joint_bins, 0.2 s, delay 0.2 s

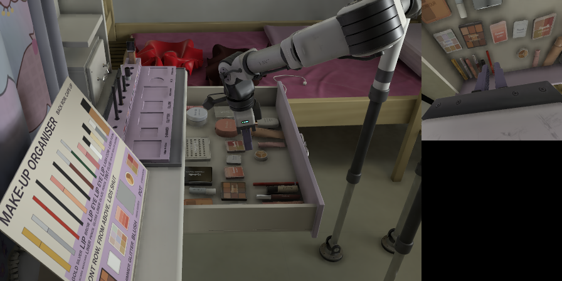R joints -53 98 122 119 88 65 127, 592 13 136, -19 3 -98, -15 -99 0, 13. Torso joints 664. Base. Camera 884 899 804, -17 -80 -58, -98 20 2

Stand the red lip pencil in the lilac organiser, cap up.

133 114 142 114 122 136 137 30 128 128 128 128
